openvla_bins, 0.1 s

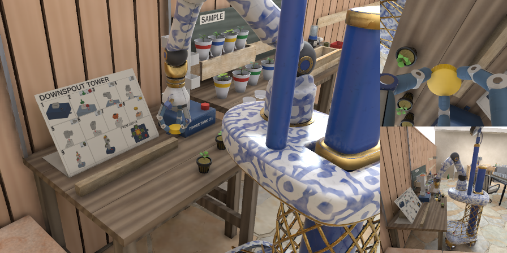R -48 0 1221, -1 90 44, -73 -31 61, 42, tips 0 -28 145, 26 15 146, -26 16 146. Base. Camera 710, 0 -90 -45

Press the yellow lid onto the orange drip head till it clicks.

128 108 129 128 128 128 50 128 128 128 128 128 128 128 127 128 128 128 128
